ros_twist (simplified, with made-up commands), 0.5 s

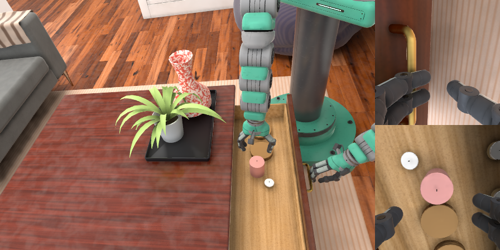R 525 177 160, 1 1 -100, 57 -82 0, 76, tips 0 -47 145, 12 46 146, -12 46 146. L 405 373 50, 42 -39 -82, -60 56 -57, 17, tips 0 19 145, 12 -15 146, -12 -16 146. Camera 1001 681 1035, -29 -64 -71, -80 57 -19

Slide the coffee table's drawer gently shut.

right_twist: {linear: {x: -0.110, y: -0.120, z: 0.109}, angular: {x: 0.00, y: 0.00, z: 0.00}}
right_gripper: {position: 0.077}
right_thumb: {thumb_x: 0.000, thumb_y: 0.000, thumb_z: 0.000}
right_index: {index_x: 0.000, index_y: 0.000, index_z: 0.000}
right_middle: {middle_x: 0.000, middle_y: 0.000, middle_z: 0.000}
left_twist: {linear: {x: 0.076, y: -0.070, z: -0.001}, angular: {x: 0.00, y: 0.00, z: 0.00}}
left_gripper: {position: 0.024}
left_thumb: {thumb_x: 0.000, thumb_y: 0.000, thumb_z: 0.000}
left_index: {index_x: 0.000, index_y: -0.007, index_z: 0.002}
left_middle: {middle_x: 0.000, middle_y: -0.008, middle_z: 0.002}
